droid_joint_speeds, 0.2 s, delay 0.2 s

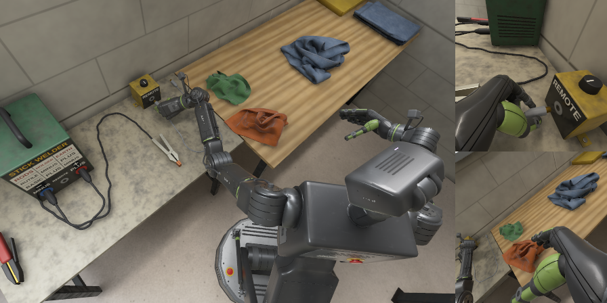R joints 56 40 -21 141 -108 89 -75, 362 -56 333, -3 85 -53, 99 -6 -15, 96, tips 15 -12 123, 21 106 124, 4 106 125, -13 107 122, -28 104 102. L joints 40 23 12 59 -42 -85 127, 530 640 52, 46 52 -72, 74 -67 -1, 6, tips 16 -32 124, 16 -60 125, 7 -45 63, -10 -43 55, -22 -42 51. Torso joints 385. Base. Camera -176 404 1022, 47 -8 -88, 8 -99 13

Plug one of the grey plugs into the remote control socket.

[0.00, 0.00, 0.00, 0.00, 0.00, 0.00, 0.00, 0.00, 0.000, 0.000, 0.000, 0.000, 0.000, 0.000, 0.000, 0.000, 0.000, 0.000, 0.000, 0.000, 0.000, 0.000, 0.000, 0.31, 0.02, -0.04, -0.51, -0.07, 0.04, 0.14, 1.00, 0.000, 0.000, 0.000, 0.000, 0.000, 0.000, 0.000, 0.000, 0.000, 0.000, 0.000, 0.000, 0.000, 0.000, 0.000, 0.000, 0.000, 0.000, 0.00]
